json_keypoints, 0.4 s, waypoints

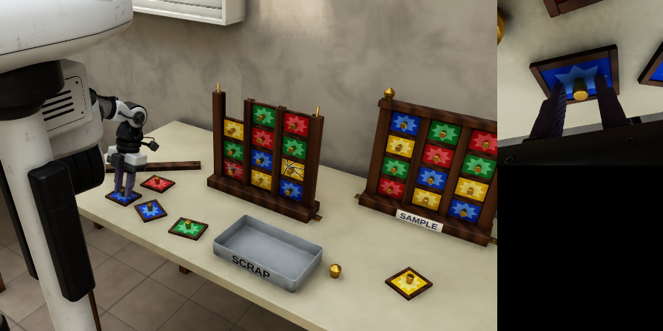R 594 307 23, -29 1 -96, -1 -100 0, 31. Base. Camera -96 -553 697, 74 46 -49, 54 -84 2
{"arm": {"points": [629.0, 306.7, 137.6, 594.1, 333.0, 22.9, 593.8, 281.8, 22.7]}, "base": [0.0, 0.0, 0.000]}

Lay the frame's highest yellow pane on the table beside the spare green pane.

{"arm": {"points": [639.1, 291.4, 180.8, 612.5, 317.7, 63.9, 612.3, 266.4, 63.7]}}
